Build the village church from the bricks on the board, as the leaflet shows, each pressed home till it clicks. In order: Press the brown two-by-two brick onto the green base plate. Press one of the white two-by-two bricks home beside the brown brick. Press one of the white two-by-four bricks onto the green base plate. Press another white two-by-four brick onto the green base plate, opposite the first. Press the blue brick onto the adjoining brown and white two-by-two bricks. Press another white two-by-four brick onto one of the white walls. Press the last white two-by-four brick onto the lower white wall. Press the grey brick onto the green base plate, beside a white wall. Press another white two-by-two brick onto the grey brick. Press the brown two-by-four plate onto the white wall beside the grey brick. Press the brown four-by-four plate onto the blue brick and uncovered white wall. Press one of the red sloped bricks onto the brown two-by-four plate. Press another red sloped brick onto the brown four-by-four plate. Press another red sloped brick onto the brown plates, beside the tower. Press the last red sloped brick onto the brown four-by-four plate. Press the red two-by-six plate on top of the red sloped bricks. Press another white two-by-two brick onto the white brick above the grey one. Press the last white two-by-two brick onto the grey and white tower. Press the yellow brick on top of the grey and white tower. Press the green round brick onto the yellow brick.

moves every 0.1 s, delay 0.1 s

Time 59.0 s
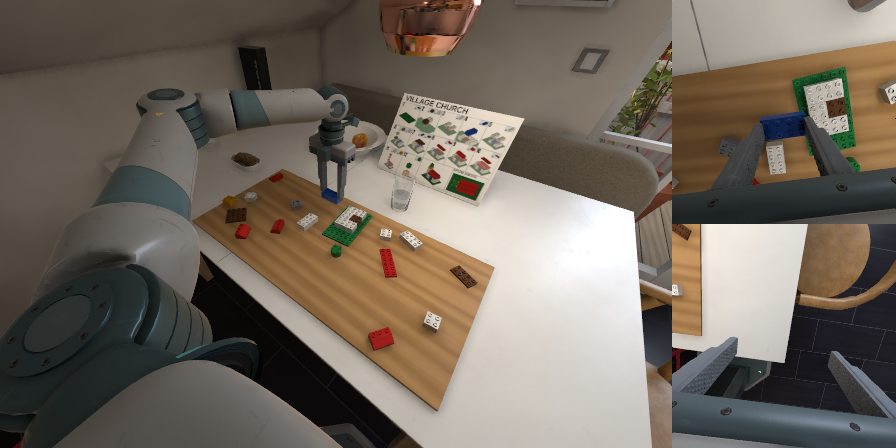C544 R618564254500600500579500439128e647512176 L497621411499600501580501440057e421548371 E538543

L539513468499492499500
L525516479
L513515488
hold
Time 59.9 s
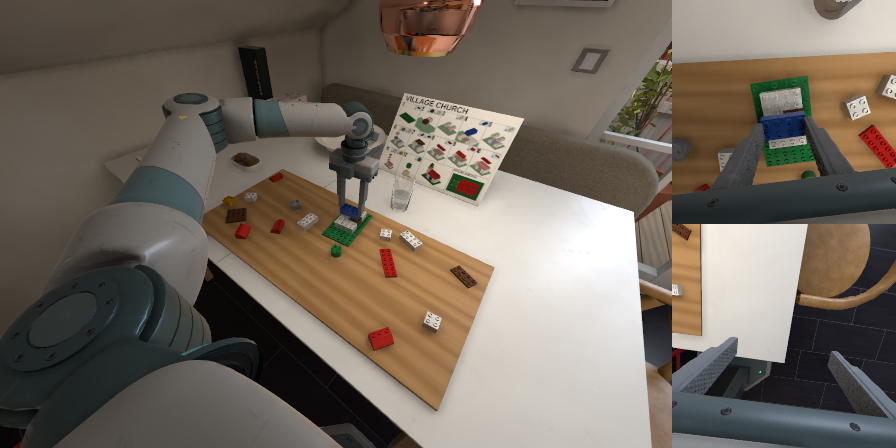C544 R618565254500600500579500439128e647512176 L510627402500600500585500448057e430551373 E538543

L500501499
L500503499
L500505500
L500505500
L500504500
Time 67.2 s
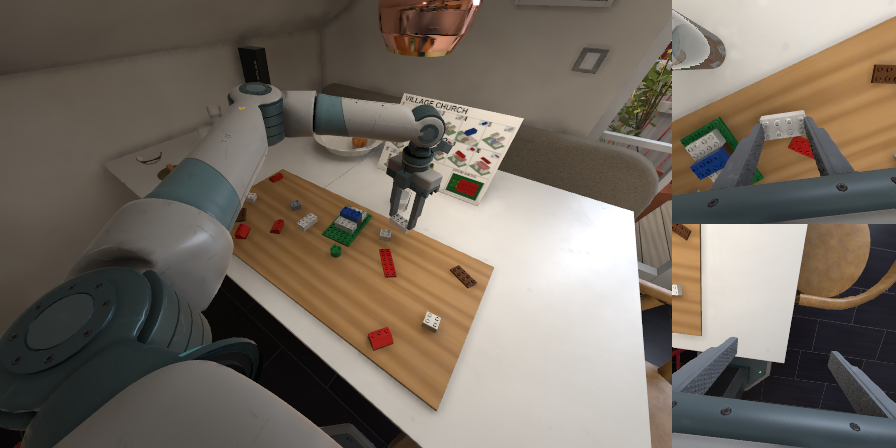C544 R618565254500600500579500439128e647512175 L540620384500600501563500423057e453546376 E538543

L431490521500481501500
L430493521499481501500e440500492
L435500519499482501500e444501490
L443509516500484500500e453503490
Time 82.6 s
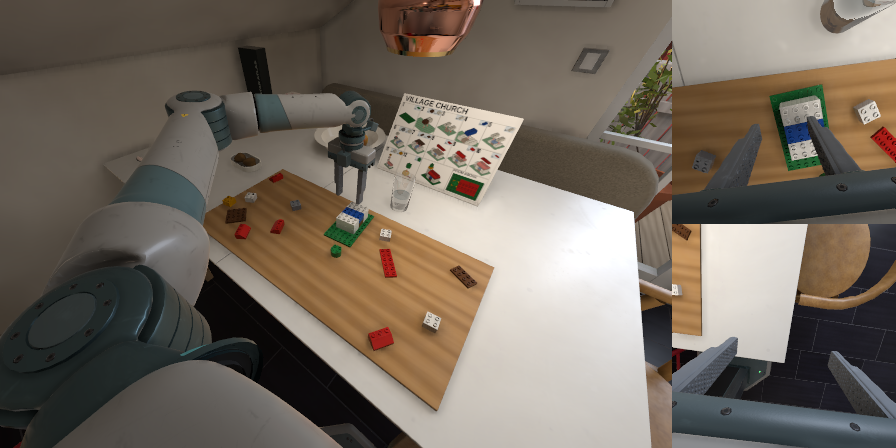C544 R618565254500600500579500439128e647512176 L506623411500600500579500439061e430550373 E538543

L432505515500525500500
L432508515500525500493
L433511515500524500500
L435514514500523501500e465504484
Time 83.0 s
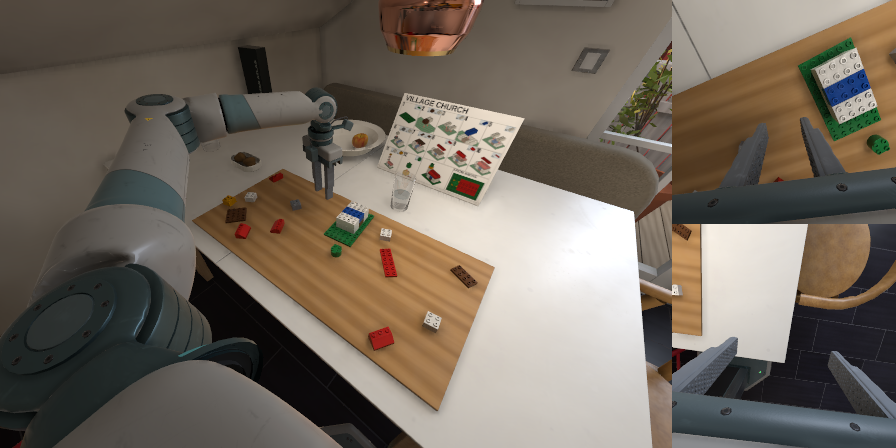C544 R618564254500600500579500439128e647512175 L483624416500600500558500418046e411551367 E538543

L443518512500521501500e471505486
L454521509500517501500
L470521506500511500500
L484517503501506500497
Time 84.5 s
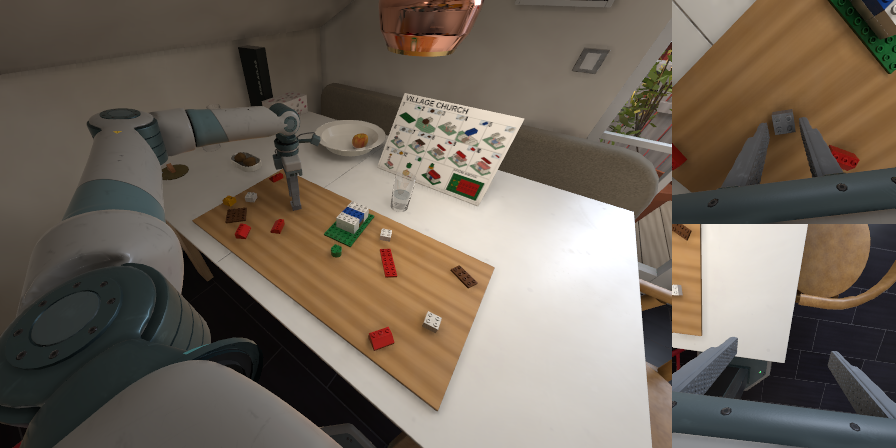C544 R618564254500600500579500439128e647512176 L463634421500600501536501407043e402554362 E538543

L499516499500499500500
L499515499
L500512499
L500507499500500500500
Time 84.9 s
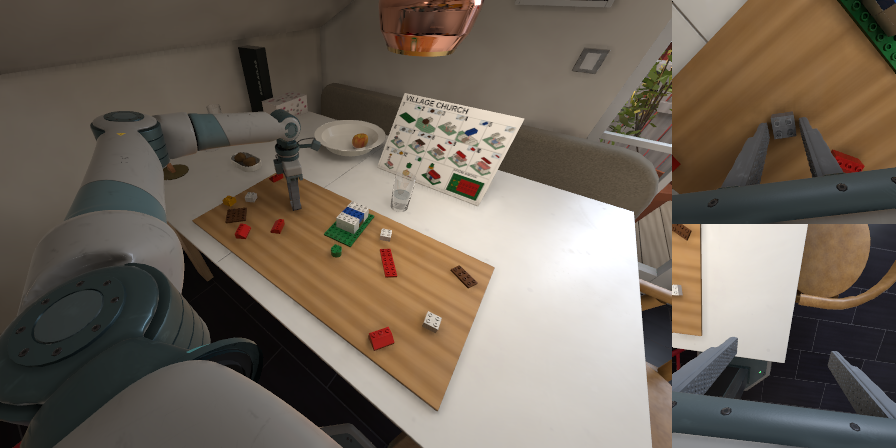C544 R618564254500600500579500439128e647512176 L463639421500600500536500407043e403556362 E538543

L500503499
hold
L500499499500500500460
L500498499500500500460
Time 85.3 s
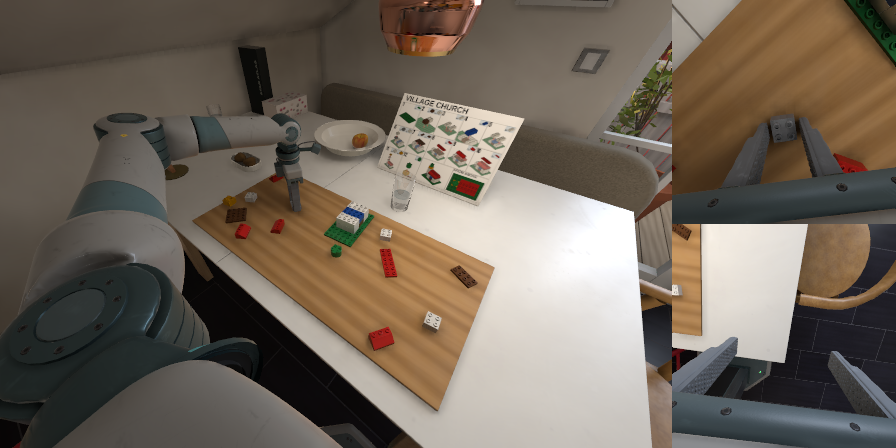C544 R618564254500600500579500439128e647512176 L463640421500600500536500407043e403556362 E538543

L500498499500500500461
hold
hold
L500494499
L500487499
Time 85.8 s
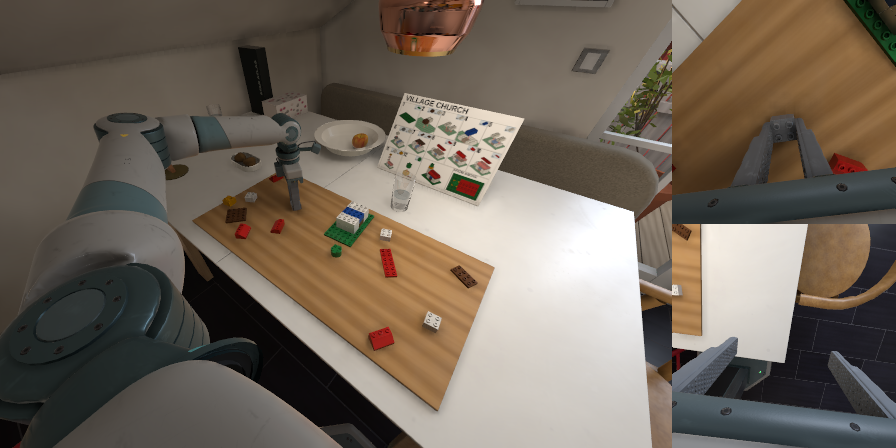C544 R618564254500600500579500439128e647512176 L463640421500600500536500407030e403556362 E538543

L504474495500498500500
L510464490500495500500
L523461479500489500500
L535463469500483500500e508488504
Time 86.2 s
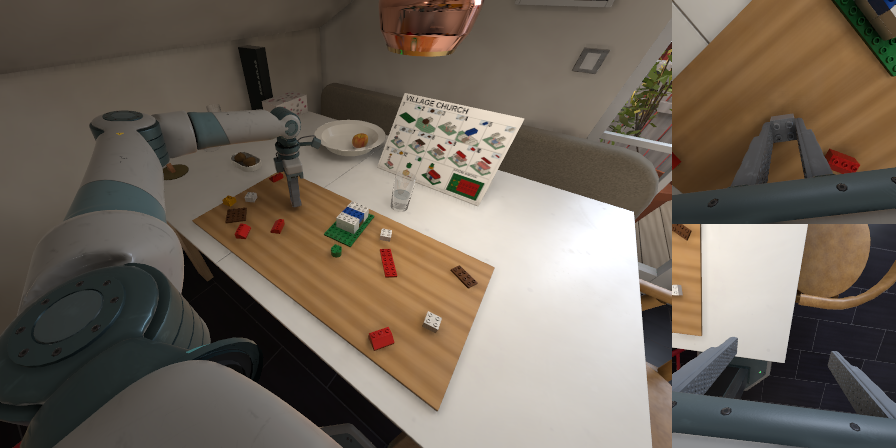C544 R618564254500600500579500439128e647512176 L465633419500600500539500408030e402554362 E538543

L544469460500479500500e513489507
L549474456500476500500e518488509
L550481454499475500500
L551486454499475500500
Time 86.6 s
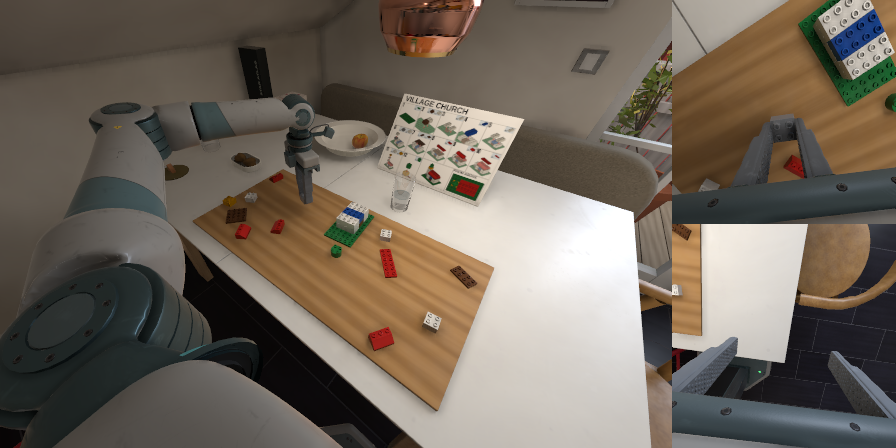C544 R618565254500600500579500439128e647513176 L478624408500600501558501419030e406550364 E538543

L551491454499475500500
L550495455500476500500
L545505459500478500500
L538513465500481499500e529500511
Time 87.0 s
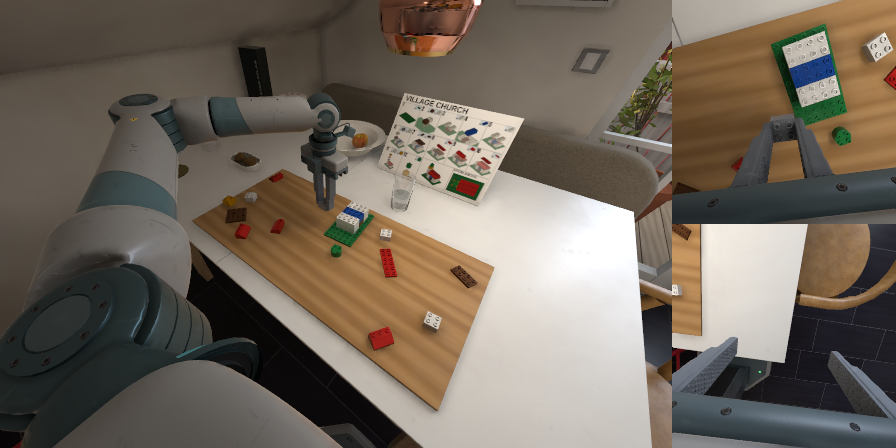C544 R618564254500600500579500439128e647512176 L494621394499600501578501437030e415549368 E538543

L525517477499487499500e521504508
L513515487e511502504
L504510494e505503502
Le503503501
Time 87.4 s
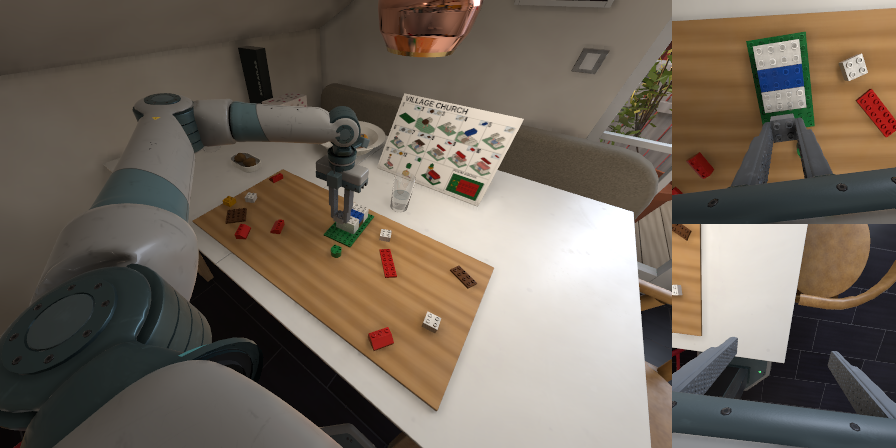C544 R618565254500600500579500439128e647512176 L502626387499600500586501448030e419550370 E538543

hold
hold
hold
L501503500
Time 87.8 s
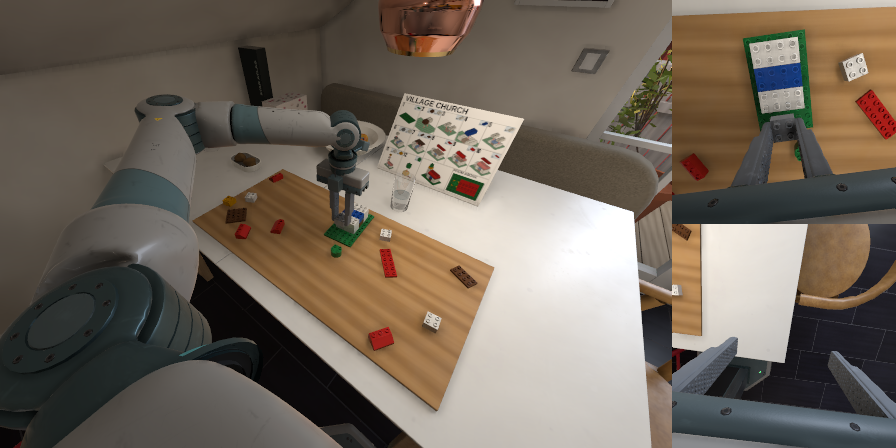C544 R618565254500600500579500439128e647512176 L502627387500600500586500449030e420550370 E538543

L501507500501501500500
L501515500
L501520499
L500523499500501500500
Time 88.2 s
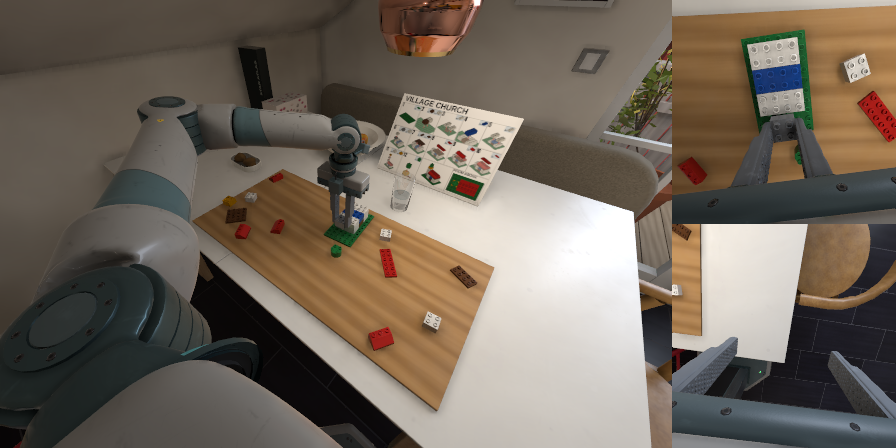C544 R618565254500600500579500439128e647512176 L503631387500600500585501448030e420552371 E538543

L501521500
L500516500
L500511500
L500507500
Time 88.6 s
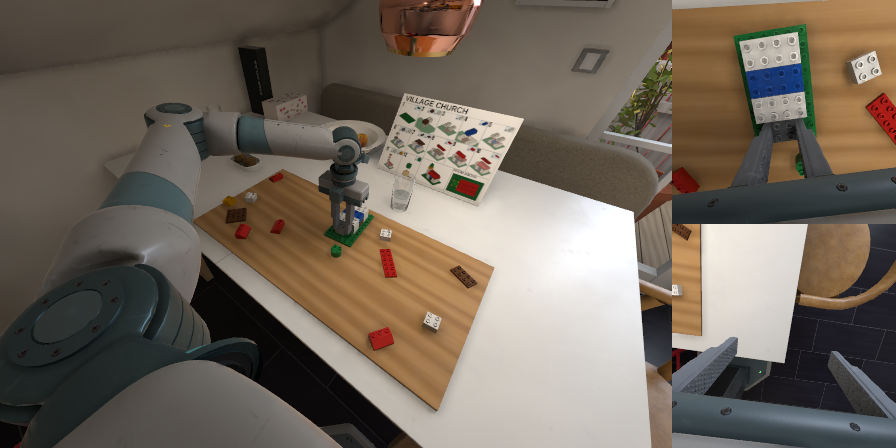C544 R618565254500600500579500439128e647512176 L503637387500600500585500448030e421555371 E538543

L500504500
L500503500
L499502500
L499503500
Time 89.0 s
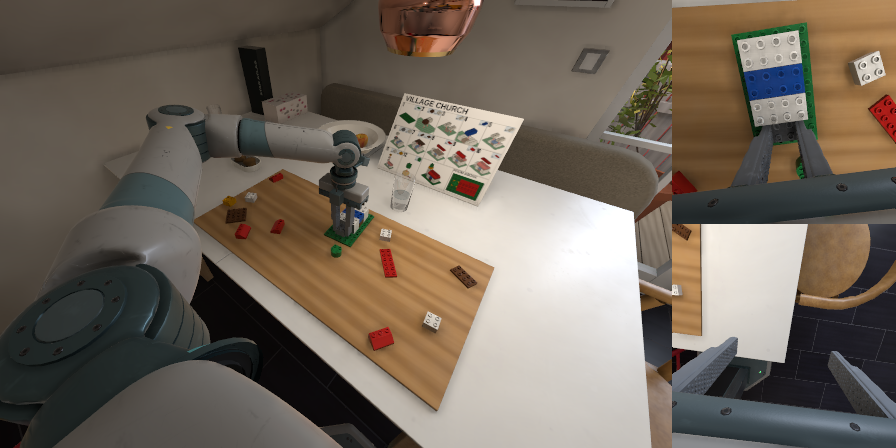C544 R618565254500600500579500439128e647512176 L503638387500600500585500448030e421555371 E538543

L499504499
L499507499
L499510499
L499510499
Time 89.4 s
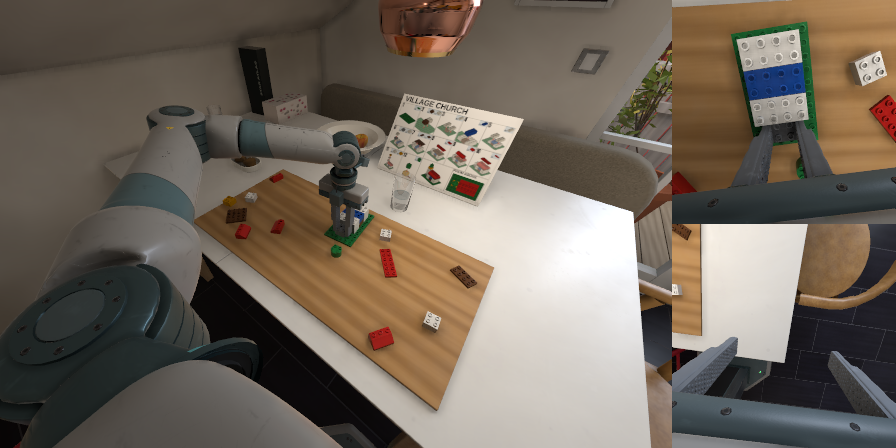C544 R618565254500600500579500439128e647512176 L503639388500600501585500448030e421556371 E538543

hold
L499504499
L499501499
L499500499
hold
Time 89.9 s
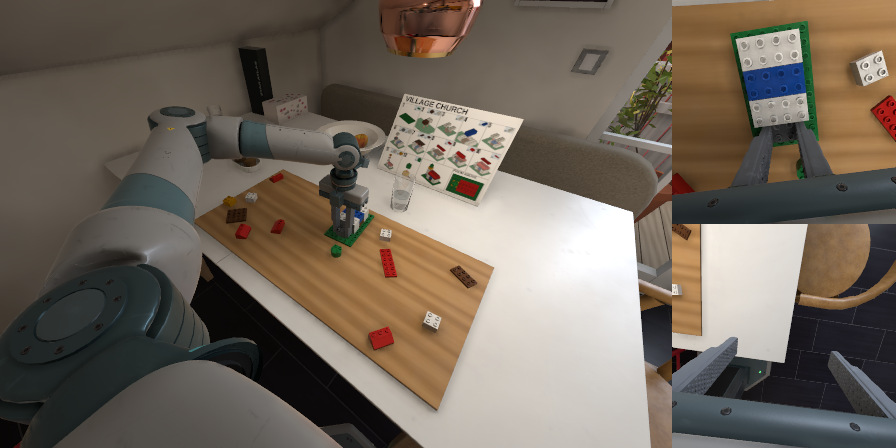C544 R618565254500600500579500439128e647513176 L503639388500600501585500448030e421556371 E538543

hold
hold
L499499499
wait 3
L500499499500500500510
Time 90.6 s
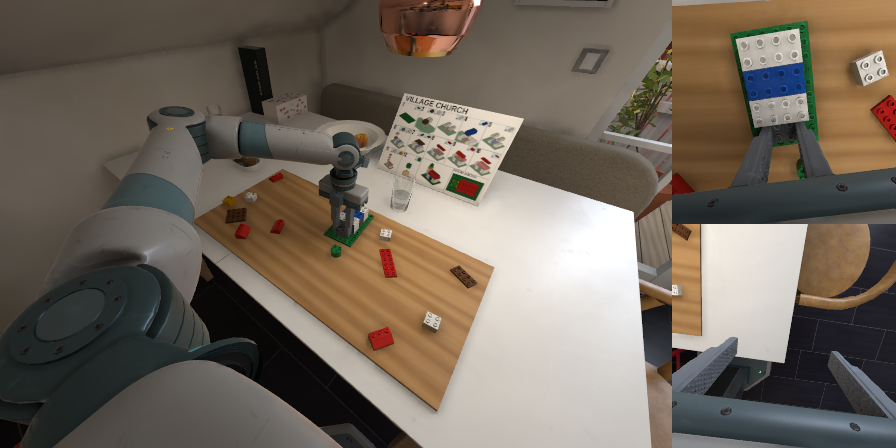C544 R618565254500600500579500439128e647512176 L503639387500600500585500447030e421556371 E538543

hold
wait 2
L499498499
L499494499
L499487499
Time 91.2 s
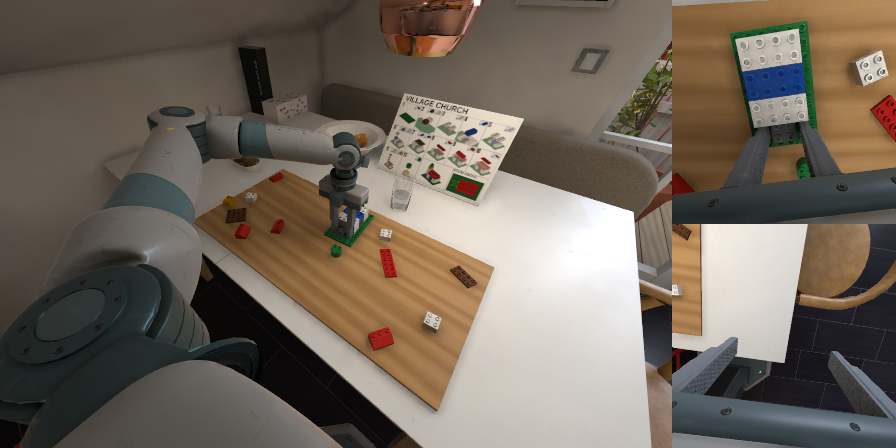C544 R618565254500600500579500439128e647512176 L503639387500600500585501447040e421556371 E538543

L500475500
L503466499500499500500
L511459499500497500500
L523462497500494500500
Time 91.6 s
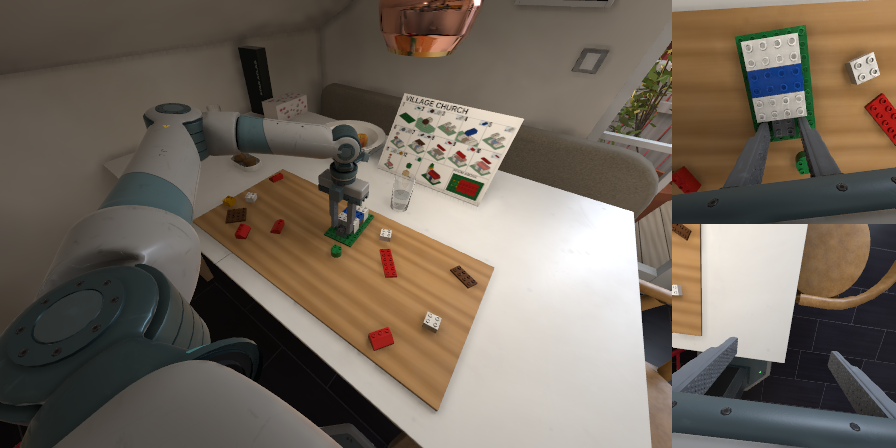C544 R618565254500600500579500439128e647512176 L504632387500600500585500448040e421553371 E538543

L539473495500490500500
L553485494500487500500e551490512
L561494493500485500500
L563500493500485500503
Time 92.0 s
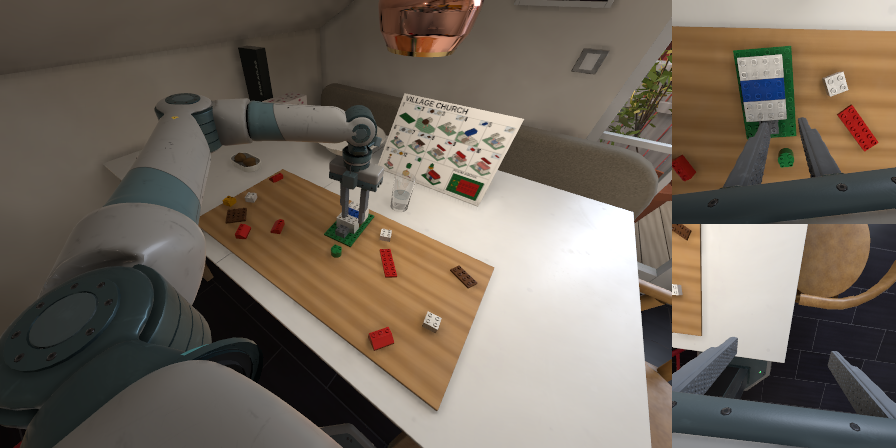C544 R618564254500600500579500439128e647512176 L516623386500600500590500457040e434549374 E538543

L559507493500485500500
L548515494500488500500
L531524496500492499500
L516526498501496499500
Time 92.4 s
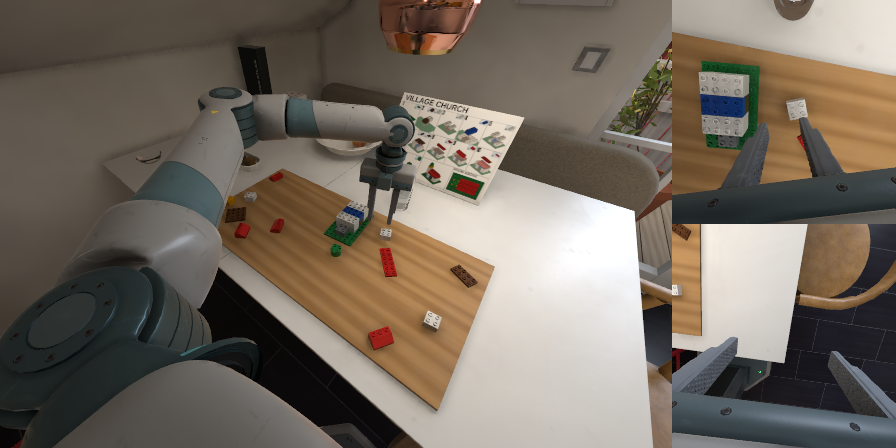C544 R618564254500600500579500439128e647512176 L533625385499600500596501471043e450550376 E538543

L506523499
L501516500
hold
hold
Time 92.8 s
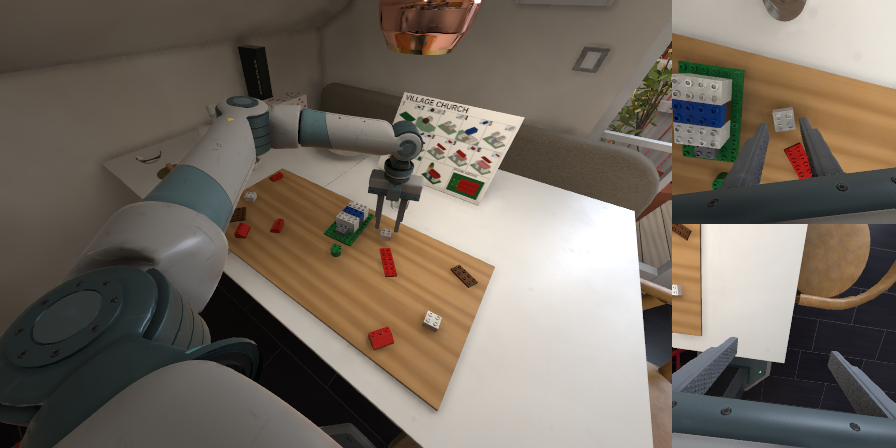C544 R618564254500600500579500439128e647512175 L536632385500600500596501474043e452554376 E538543

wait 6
L499499500
hold
hold
L499503500
L500507500
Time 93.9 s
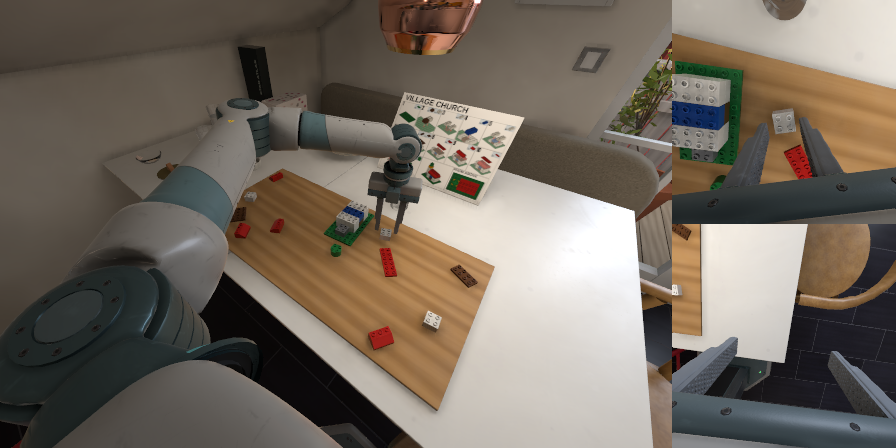C544 R618564254500600500579500439128e647512176 L536633385500600501596500474043e452554376 E538543

L500512500500499500500
L500516500
L499515500
L499512500
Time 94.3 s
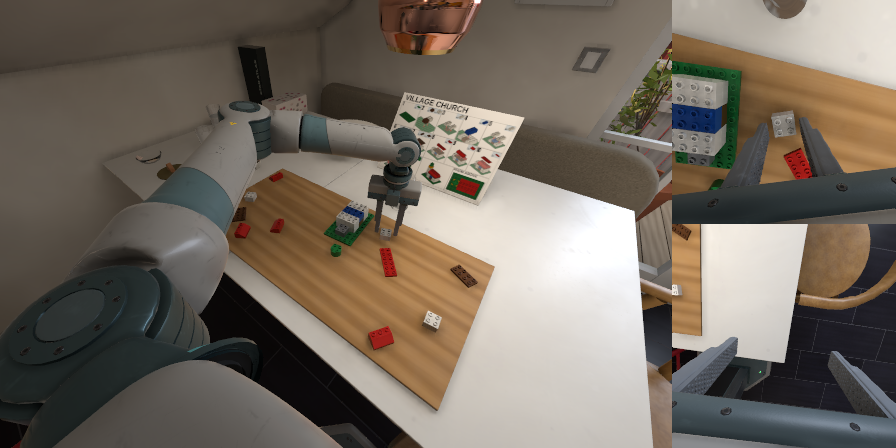C544 R618564254500600500579500439128e647512176 L536637385500600500597500474043e453556376 E538543

L499507499
hold
hold
L500500499500500500460
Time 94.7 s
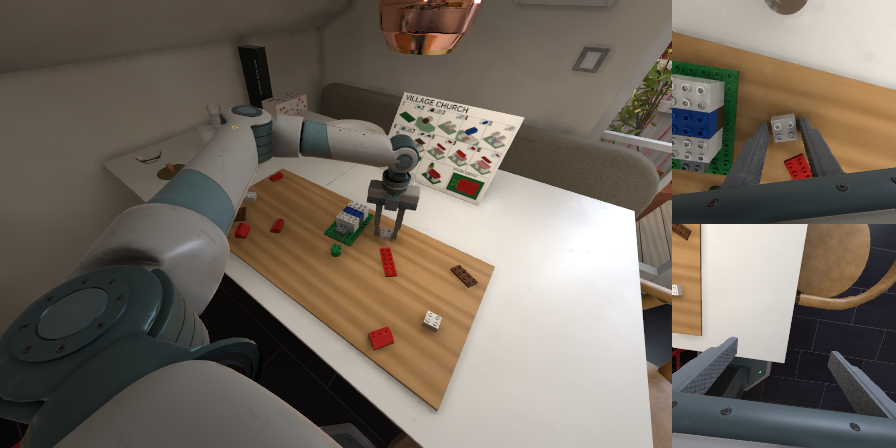C544 R618564254500600500579500439128e647512176 L536640385500600500597500474043e453557376 E538543

L500499500500500500460e503497500
L500499500500500500467
hold
L499499499
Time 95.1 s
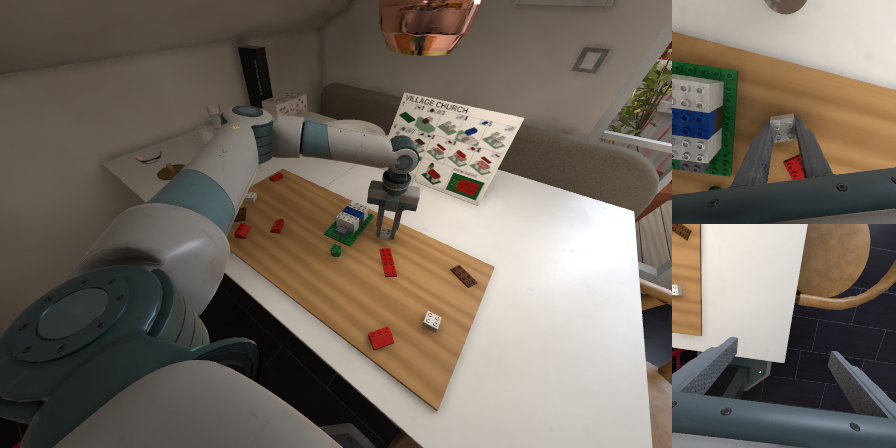C544 R618564254500600500579500439128e647512176 L536640385500600500597500475030e453557376 E538543

L499494499
L499487499
L499474500
L498463500
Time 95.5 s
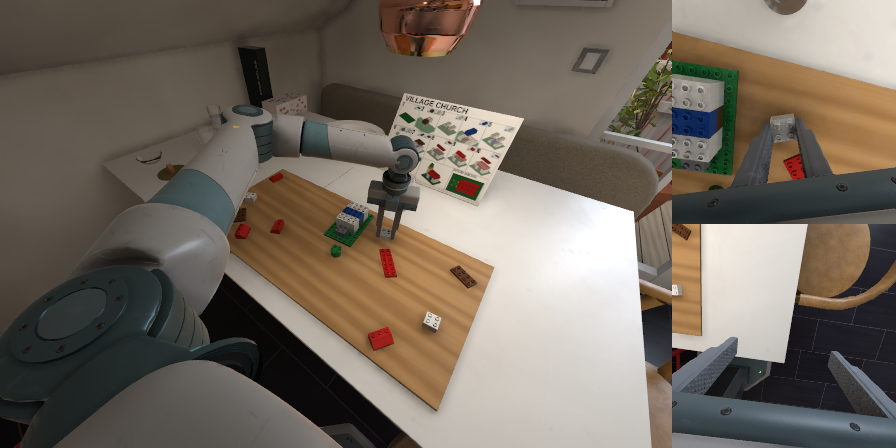C544 R618565254500600500579500439128e647512175 L536639385500600500597500474030e453556376 E538543

L493454500500502500500
L485452500500504500500
L467462501499508500500e468481497
L449477502499512500500
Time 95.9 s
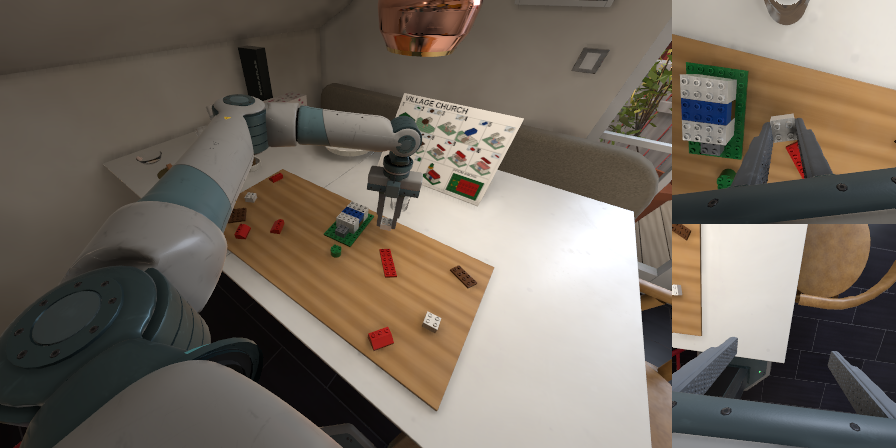C544 R618565254500600500579500439128e647512176 L535627385500600501596500473030e450551376 E538543

L435489504499516500500
L430496504500517500500
L434504504500516501500
L444511503500514501500
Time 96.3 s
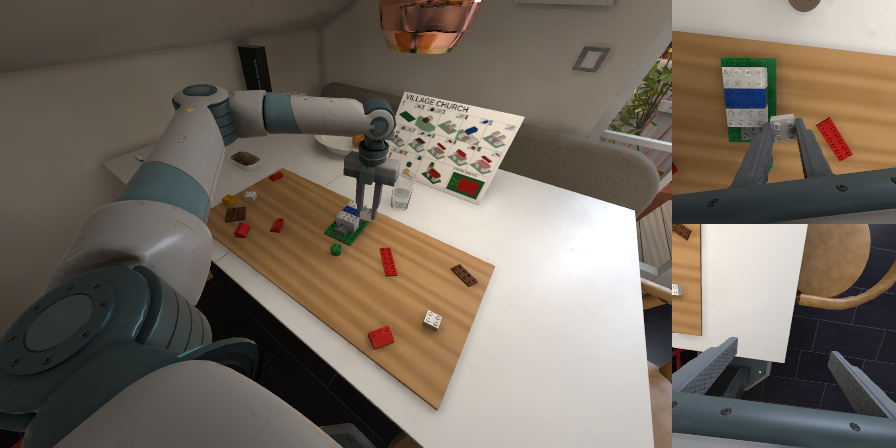C544 R618563254500600500579500439128e647512175 L515620386501600500590500457030e428548373 E538543

L462515501
L479514500
L491510499500502500500
hold
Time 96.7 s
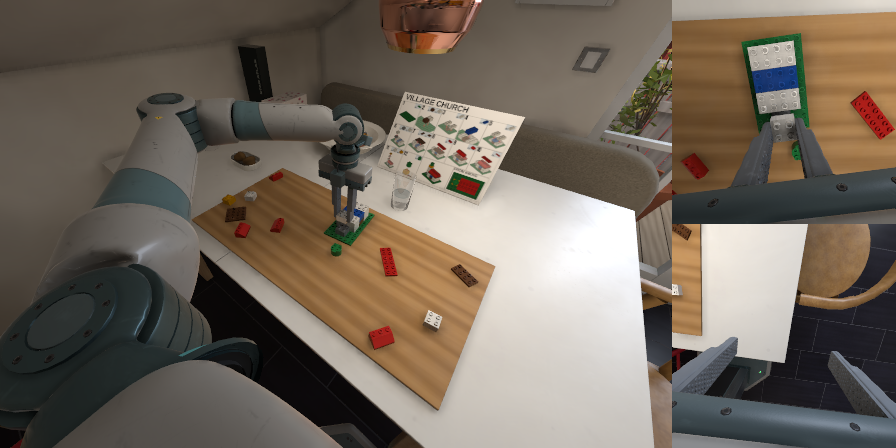C544 R618563254500600500579500439128e647512176 L503624387500600500586500448030e420550370 E538543

hold
hold
hold
L500503500e503497501
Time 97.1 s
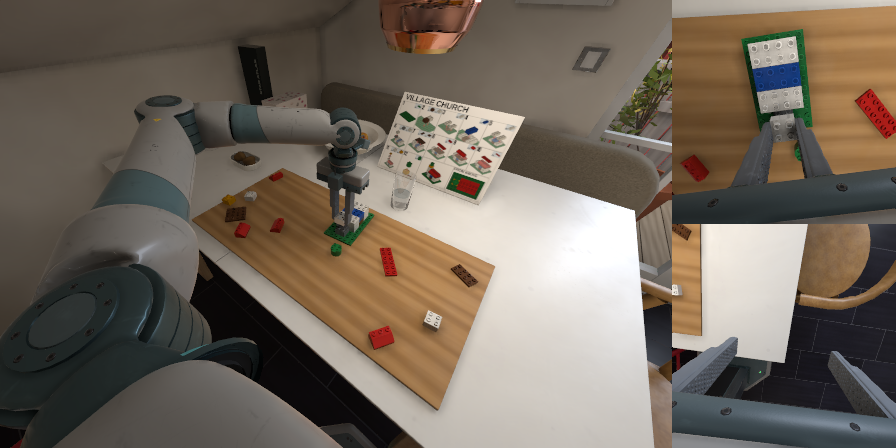C544 R618563254500600500579500439128e647512176 L503625387500600500585500448030e419551370 E538543

L501507501e506498502
L501511501e505503502
L501514501e506506502
L500513501
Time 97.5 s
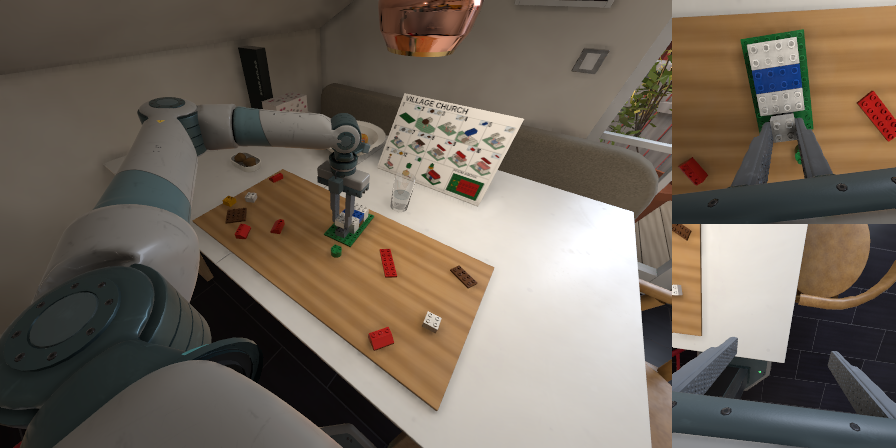C544 R618565254500600500579500439128e647512176 L503630387500600500585500448030e420553371 E538543

L501510501
L500506500
L500504499
L500503499
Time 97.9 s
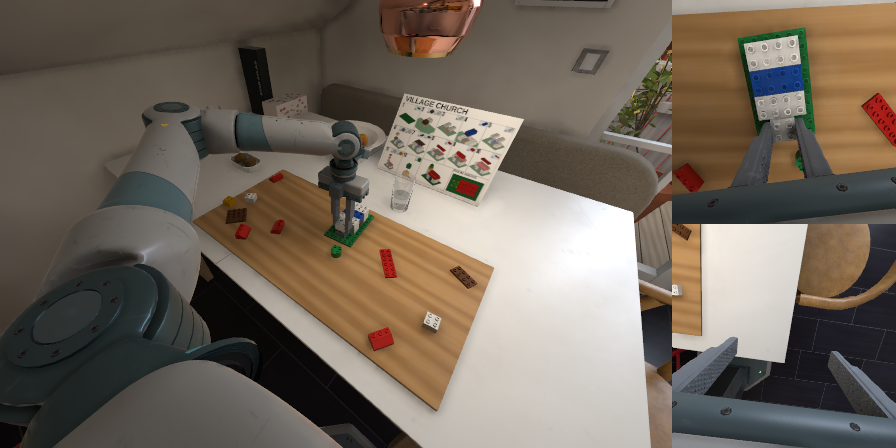C544 R618565254500600500579500439128e647513176 L503633388500600500585500448030e421554371 E538543

L500503499
L500503499
L499504500
L499507500
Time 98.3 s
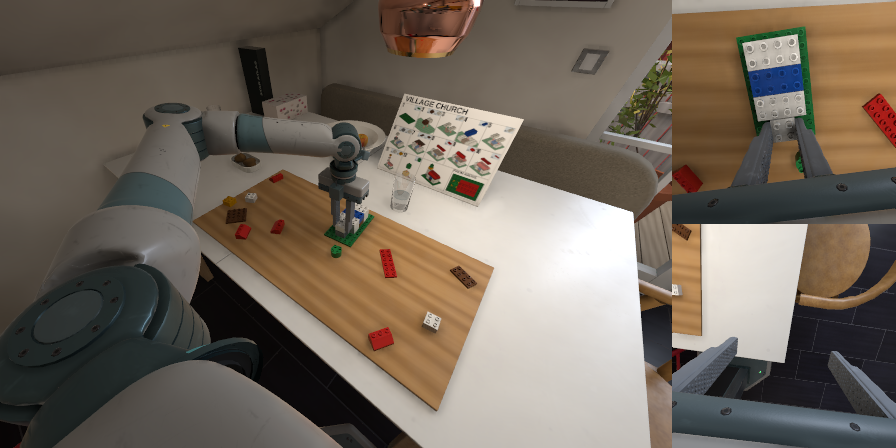C544 R618565254500600500579500439128e647513176 L503634388500600500585500448030e421554371 E538543

L499510500
hold
hold
L499504500
L499501500
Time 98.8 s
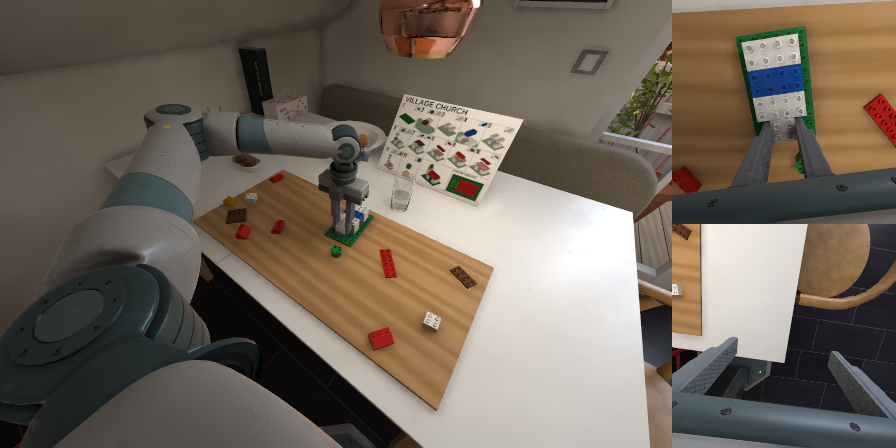C544 R618565254500600500579500439128e647513176 L503635388500600500585500448030e421555371 E538543

L499500500
hold
hold
L499500499
